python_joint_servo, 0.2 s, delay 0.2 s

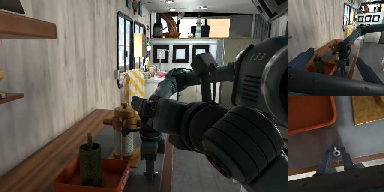R joints 80 6 -99 89 -100 80 79, 398 50 934, 0 -1 -100, 11 -99 1, 27. L joints -11 31 46 136 -64 77 -51, 323 258 1208, 52 -85 -7, -83 -49 -26, 110. Torso joints 482. Base. Camera 258 666 1316, 25 -95 -20, -97 -25 0
right.servo_j([1.393, 0.100, -1.735, 1.560, -1.748, 1.400, 1.375])
right.gripper.move(0.027)
left.servo_j([-0.191, 0.536, 0.806, 2.377, -1.118, 1.340, -0.897])
left.gripper.move(0.110)
torso.move(0.482)
base.move(0.000, 0.000, 0.000)

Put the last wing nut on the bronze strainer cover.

right.servo_j([1.388, 0.100, -1.739, 1.556, -1.754, 1.394, 1.375])
right.gripper.move(0.000)
